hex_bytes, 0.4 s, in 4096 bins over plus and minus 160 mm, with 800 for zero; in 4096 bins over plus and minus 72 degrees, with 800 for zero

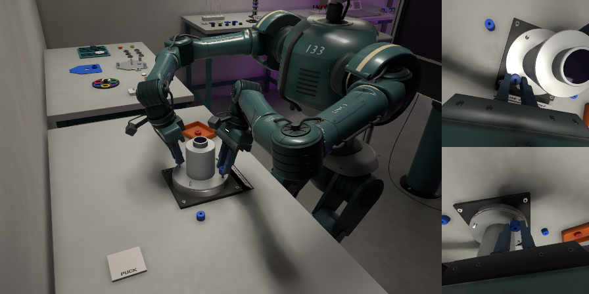R -108 521 821, 25 96 13, -48 0 87, 20. L 20 522 776, -24 96 -14, -49 0 87, 21. Base. Camera 593, 1 51 86, 100 -2 0

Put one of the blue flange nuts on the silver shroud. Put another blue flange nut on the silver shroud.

8047F8836800800800FF77FE808829800800800FFF800800800
